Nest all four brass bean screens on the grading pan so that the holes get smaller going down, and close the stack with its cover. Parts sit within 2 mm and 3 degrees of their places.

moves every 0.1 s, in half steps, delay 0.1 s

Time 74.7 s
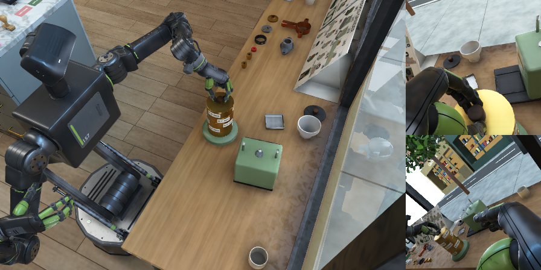C555 R388699342540514591592493460096t515488623i521606624m504606625r487607622l472604602e337769325 L504722442507595471400506497015t515467623i524437625m506438624r490457556l478458551e464705527

hold
hold
L500500500
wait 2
Lt501486496i499509497m500505498
Lt500499500i500501500m500501500
Lt500502500i500498500m500498500
Lt500504500i499496500m500496500
Li499496500m500496500
hold
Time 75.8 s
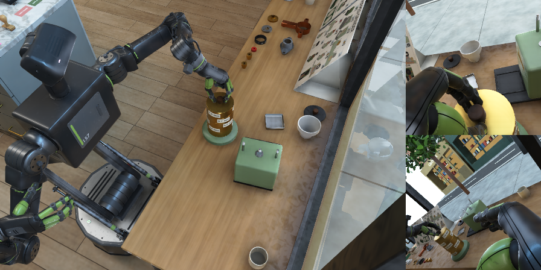C555 R388699342540514591592493460096t515488623i521606624m504606625r487607622l472604602e337769325 L504722443507595471400506497021t515470624i524433625m506435624r490457556l478458551e464705527

Lt500502500i501500500m500501500
L500500500t500502500i500501500m500501500
Lt500502500
Lt500502500
Lt500502500
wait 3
Lt499501500
L500502500
hold
hold
L500484500t499517501i500487500m500485501r500502504l501502502
L500466502t499530500i500478500m500474500r500501504l500501503
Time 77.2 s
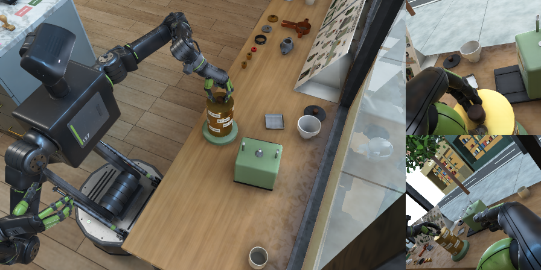C555 R388699342540514591592493460096t515488623i521606624m504606625r487607622l472604602e337769325 L504722442507595471400506497025t515473623i523433625m506434624r490457556l478458551e464705527

L500442502t500523500m500477500r500502507l501502506
L502428508t501510500m500489500r500500504l500501503
L510424530r500500504
L517432552t500498501r500500502l500500502
L521448564t500498500r500500502
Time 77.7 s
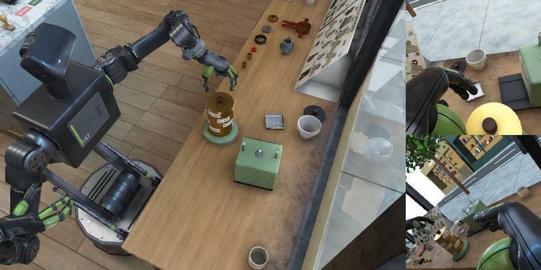C555 R388699342540514591592493460096t515488623i521606624m504606625r487607622l472604602e337769325 L505707445507595471400506497072t515497624i523411625m506410625r490459563l478460556e465701525

L521466564t500499500r500500502
L519478554r500501501l500500502
L513482542r500501501
L508490522r500501501
Ll501501501
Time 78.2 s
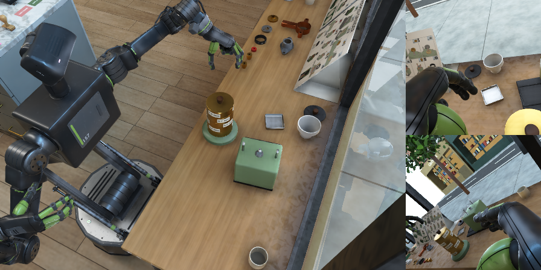C555 R388699342540514591592493460096t515488623i521606624m504606625r487607622l472604602e337769325 L510698461507595471400506498070t515496624i523411625m506410625r490460565l478460559e460701530

hold
hold
hold
hold
hold
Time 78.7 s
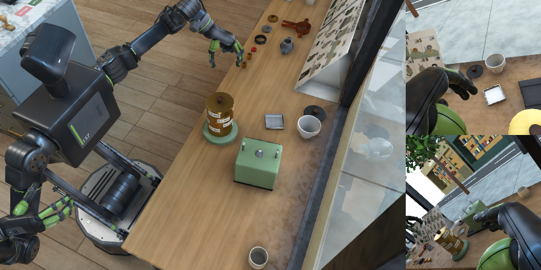C555 R388699342540514591592493460096t515488623i521606624m504606625r487607622l472604602e337769325 L510698462507595471400506497070t515496624i523411625m506410625r490460566l479461560e460701530

hold
hold
hold
hold
hold
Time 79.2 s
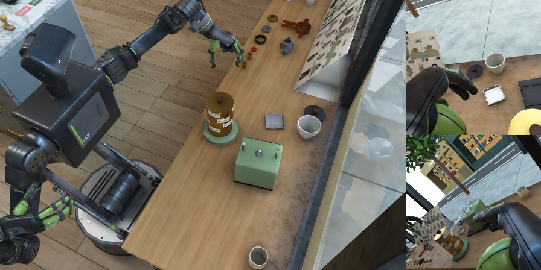C555 R388699342540514591592493460096t515488623i521606624m504606625r487607622l472604602e337769325 L510698462507595471400506497070t515496624i523411625m506410625r490460566l479461560e460701530

done
